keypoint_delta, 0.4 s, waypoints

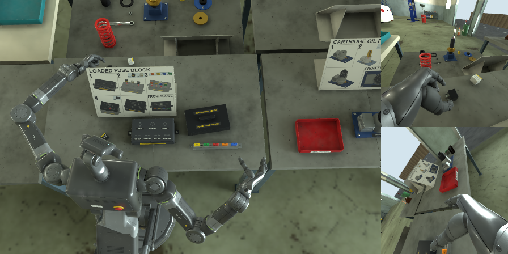R 251 1597 416, -13 24 96, 95 30 6, 96, tips 15 -12 123, 21 106 124, 4 106 125, -13 107 122, -28 104 102. L -508 1730 984, 67 74 4, 7 0 -100, 26, tips 15 -18 124, 15 -76 125, 6 -44 74, -10 -40 66, -21 -39 60. Base. Camera 1783, -2 94 34, 100 2 0

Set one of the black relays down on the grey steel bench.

R500500500r500500500 L525532503500501499500501499t500500500i500500500m500500499l500500500 B500500500
